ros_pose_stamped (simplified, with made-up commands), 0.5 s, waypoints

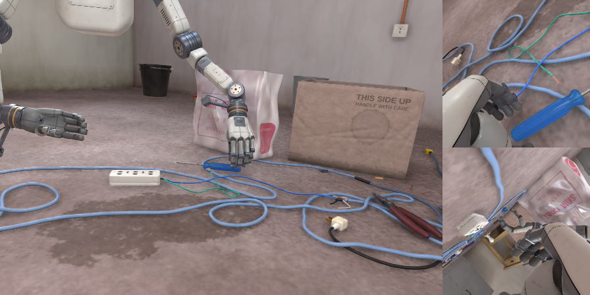R 391 -26 122, 74 67 3, -64 72 -28, 50, tips 15 14 124, 21 79 125, 4 79 125, -12 80 122, -27 82 109. L 362 431 36, 0 0 -100, -100 9 0, 46, tips 15 -16 124, 21 -77 126, 4 -77 126, -13 -78 121, -28 -80 109. Camera 1246 157 329, -93 25 -26, 24 97 7
right_pose: {position: {x: 0.3908, y: -0.0257, z: 0.1222}, orientation: {x: -0.340, y: 0.608, z: 0.162, w: 0.699}}
right_gripper: {position: 0.0500}
right_thumb: {thumb_x: 0.0147, thumb_y: 0.0142, thumb_z: 0.1245}
right_index: {index_x: 0.0210, index_y: 0.0789, index_z: 0.1251}
right_middle: {middle_x: 0.0041, middle_y: 0.0794, middle_z: 0.1248}
right_ring: {ring_x: -0.0124, ring_y: 0.0801, ring_z: 0.1217}
right_little: {little_x: -0.0274, little_y: 0.0818, little_z: 0.1088}
left_pose: {position: {x: 0.3624, y: 0.4315, z: 0.0363}, orientation: {x: 0.676, y: -0.737, z: 0.001, w: 0.001}}
left_gripper: {position: 0.0458}
left_thumb: {thumb_x: 0.0150, thumb_y: -0.0163, thumb_z: 0.1245}
left_index: {index_x: 0.0213, index_y: -0.0773, index_z: 0.1256}
left_middle: {middle_x: 0.0038, middle_y: -0.0770, middle_z: 0.1256}
left_ring: {ring_x: -0.0127, ring_y: -0.0780, ring_z: 0.1213}
left_little: {little_x: -0.0277, little_y: -0.0802, little_z: 0.1092}

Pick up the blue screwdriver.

right_gripper: {position: 0.0499}
right_thumb: {thumb_x: 0.0148, thumb_y: 0.0140, thumb_z: 0.1247}
right_index: {index_x: 0.0210, index_y: 0.0791, index_z: 0.1251}
right_middle: {middle_x: 0.0041, middle_y: 0.0796, middle_z: 0.1248}
right_ring: {ring_x: -0.0124, ring_y: 0.0799, ring_z: 0.1217}
left_pose: {position: {x: 0.3622, y: 0.4320, z: 0.0170}, orientation: {x: 0.676, y: -0.737, z: 0.000, w: 0.001}}
left_gripper: {position: 0.0459}
left_thumb: {thumb_x: 0.0151, thumb_y: -0.0163, thumb_z: 0.1248}
left_index: {index_x: 0.0211, index_y: -0.0769, index_z: 0.1258}
left_middle: {middle_x: 0.0038, middle_y: -0.0772, middle_z: 0.1257}
left_ring: {ring_x: -0.0127, ring_y: -0.0777, ring_z: 0.1214}
left_little: {little_x: -0.0276, little_y: -0.0803, little_z: 0.1091}
